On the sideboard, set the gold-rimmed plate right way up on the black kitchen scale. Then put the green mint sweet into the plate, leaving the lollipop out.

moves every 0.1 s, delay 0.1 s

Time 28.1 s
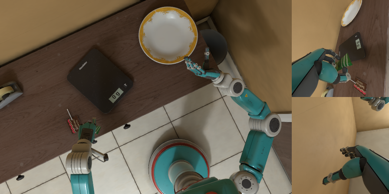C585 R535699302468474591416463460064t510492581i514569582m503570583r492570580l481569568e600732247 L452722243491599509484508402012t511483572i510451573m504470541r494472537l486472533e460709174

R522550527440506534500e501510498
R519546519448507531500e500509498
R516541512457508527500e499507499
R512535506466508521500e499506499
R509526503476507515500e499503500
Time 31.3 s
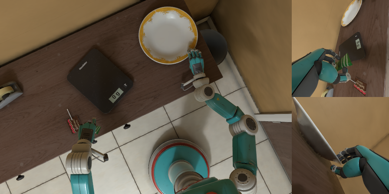C585 R537754314484562577479422559018t510517582i514545583m503544583r492545580l482546572e589755242 L452722243491599509484508402012t511483572i510451573m504470541r494472537l486472533e460708174

R490506509
R493504506
R497502503
hold
R501499499
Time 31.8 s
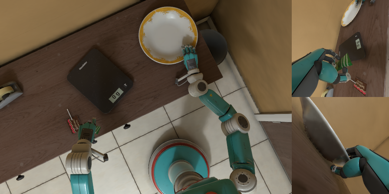C585 R533757318484562577479422559018t510517582i514545583m503544583r492545580l482546572e582755244 L452722243491599510484508402012t511483572i510451573m504470541r494472537l486472533e460708174

Rt500505500i500495500m500495500r500494500l500495500
hold
Ri500495500m500495500r500499500l500495500
Rt500504500i500495500m500494500l501500500
Rt500504500i500495500m500499499
Rt500504500i500495500
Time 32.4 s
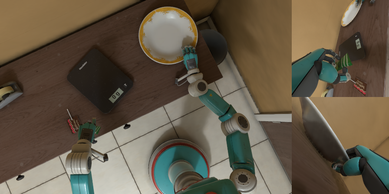C585 R532757319484562577479422558008t510522582i514539583m503540583r492544581l481543572e582754244 L452722243491599510484508402012t511483572i510451573m504470541r494472537l486472533e460708174

Rt500504500i500495500
Rt501507498i500495498m500495499r500497499l500499500
Rt503523487i499485492m501490496r500495498
Rt507534472i498477485m501486493r501492497l500497499
Rt508535467i498476483m501484491l500497499
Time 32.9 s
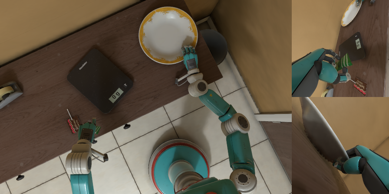C585 R532757318484562577479422558002t510527582i514536583m503540583r492544580l482543572e582755244 L452722243491599509484508402012t511483572i510451573m504470541r494472537l486472533e460708174

Rm501483491
hold
hold
R502495499503500500500
R502489499507500500500
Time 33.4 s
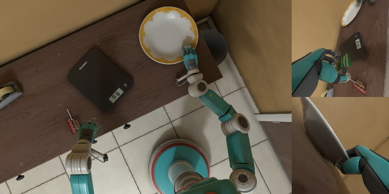C585 R532757318484561577478421558000t509527581i514534582m502539583r492542580l482542572e582755244 L452722243491599510484508402012t511483572i510451573m504470541r494472537l486472533e460708174

R501482498512501501500
R501476497516500501500
R502473497518500501500
R502472498519501501500
R501472498519501501500t509534469i498476483m502487492r500496499l501496499e492498502
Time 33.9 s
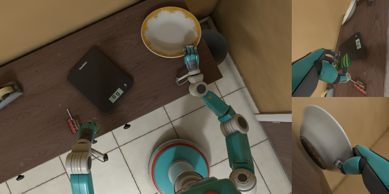C585 R533747319483542589479410539000t509528580i514535582m502537583r492541580l482543572e581756243 L452722243491599509484508402012t511483572i510451573m504470541r494472537l486472533e460708173

R500473497519500501500
R501478497516500501500
R501484497511500501500
R501491497506500501500
hold
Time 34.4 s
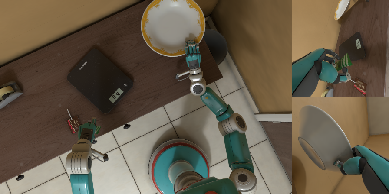C585 R533736319484516597480403512000t510528580i514535582m502537583r492541580l483544572e579755244 L452722243491599509484508402012t511483572i510451573m504470541r494472537l486472533e460709173

hold
hold
Rt508533470m502486491r500495498l499496500
R502497497
R503496495
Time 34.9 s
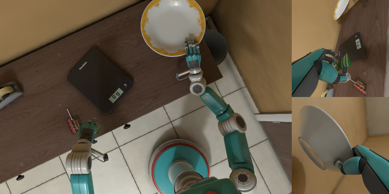C585 R532735319483514598480403511000t510528580i514535582m502537583r492541580l482544572e579755244 L452722243491599509484508402012t511483572i510451573m504470541r494472537l486472533e460709173

R503496495l500495499
hold
hold
R496498495501499501500
R490498491501497501500
